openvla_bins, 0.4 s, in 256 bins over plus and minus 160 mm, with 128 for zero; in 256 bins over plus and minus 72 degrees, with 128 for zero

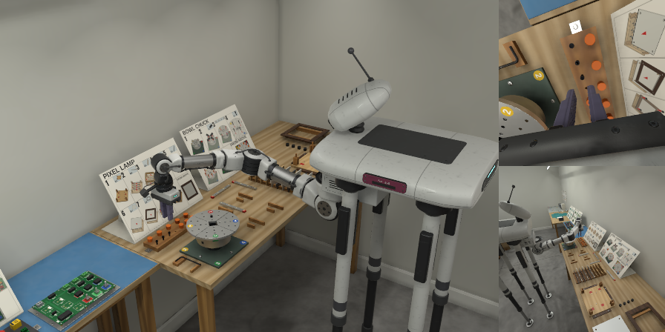R -314 192 2079, 3 89 45, -78 -26 57, 20. Base. Camera 2063, -2 -89 -45

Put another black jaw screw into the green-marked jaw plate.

128 140 134 128 127 128 46 128 128 128
